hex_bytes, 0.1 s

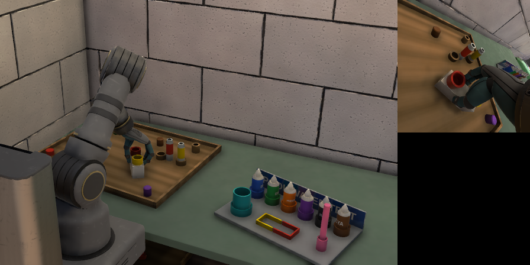R -171 786 1430, -13 99 -3, 97 14 21, 31, tips 13 19 104, 20 62 105, 6 62 105. Base. Camera 1692, 1 44 90, 100 -2 0

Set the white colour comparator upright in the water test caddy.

8007F47A7800800800CD4800800800800800800800800800800800800
